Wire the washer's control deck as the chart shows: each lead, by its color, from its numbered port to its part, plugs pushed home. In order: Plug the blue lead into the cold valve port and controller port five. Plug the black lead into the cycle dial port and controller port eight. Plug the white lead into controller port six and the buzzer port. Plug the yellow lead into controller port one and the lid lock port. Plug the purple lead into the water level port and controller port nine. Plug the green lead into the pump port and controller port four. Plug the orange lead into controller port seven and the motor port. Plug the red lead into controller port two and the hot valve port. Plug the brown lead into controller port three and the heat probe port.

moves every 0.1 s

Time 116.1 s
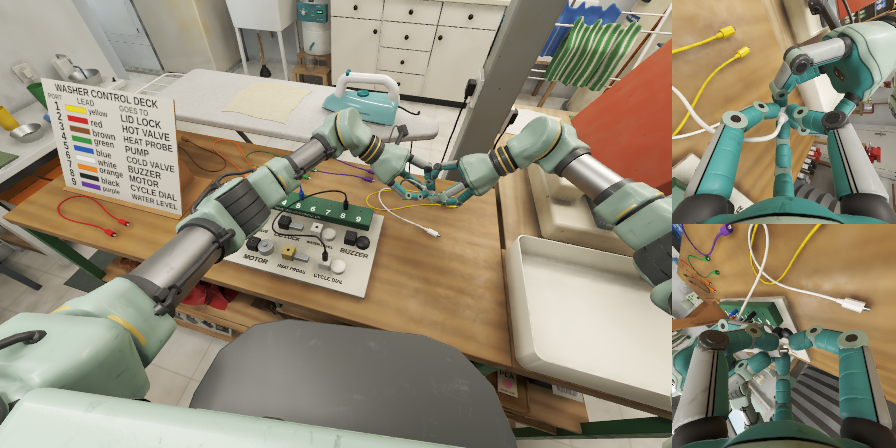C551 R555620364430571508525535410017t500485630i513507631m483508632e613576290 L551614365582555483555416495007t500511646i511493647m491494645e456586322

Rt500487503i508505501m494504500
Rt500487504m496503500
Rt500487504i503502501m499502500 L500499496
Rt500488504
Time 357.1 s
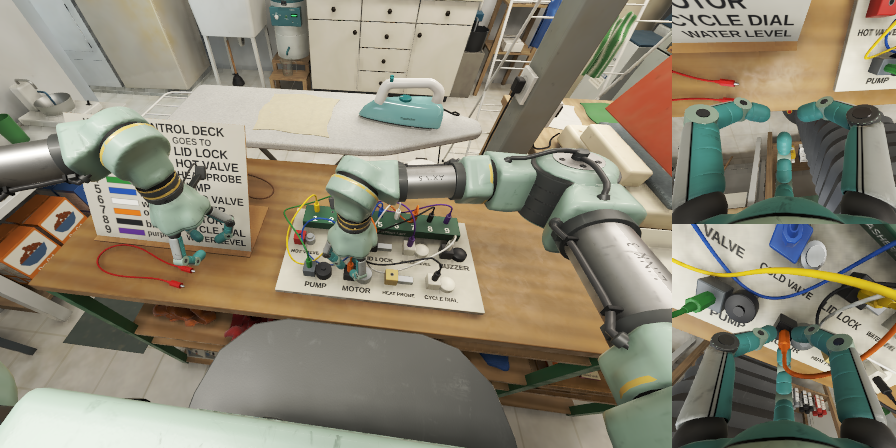C551 R506632324500600499599500488022t500481646i515510646m483510646e576565313 L433616323507600499594494533033t500525632i521487632m478488632e369552288

R501483499m498501500 L489528478502518507500
R501473499t500495501i505502501m496502501 L495519489500509504500
R501458499 L499510496
R502445498m497501500
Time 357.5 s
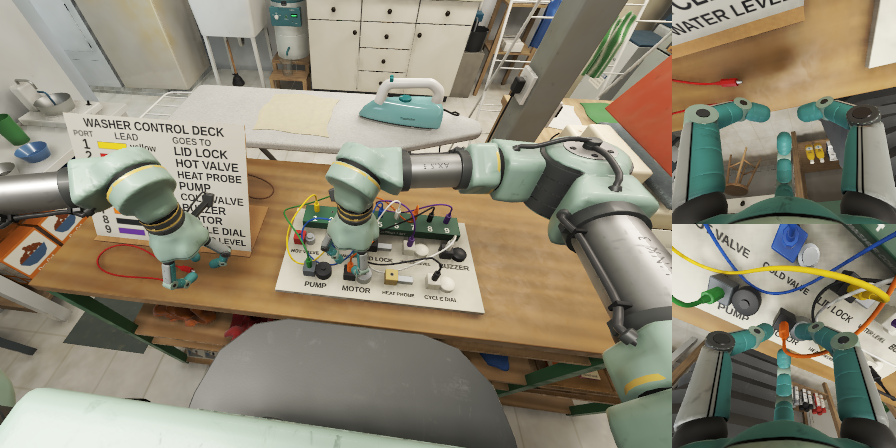C551 R506625324500600499599500488031t500476647i520512647m479512647e576560314 L430625317500600500599500517033t500525632i521487632m478488632e368554286

R506435498
R509432497
R511441497e509464496
R510455497
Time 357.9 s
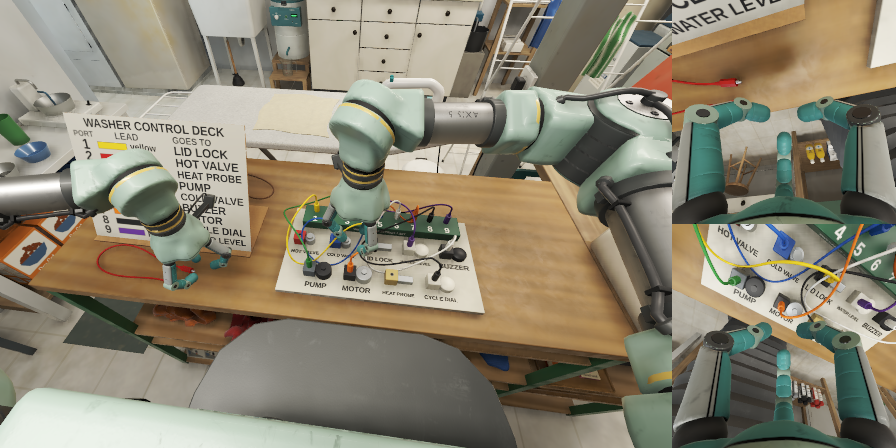C551 R509603323500600500599500488034t500475647i521513647m478512647e578545313 L430625317500600500599500517033t500525632i521487632m478488632e368554286

R507475498
R504488499
hold
hold
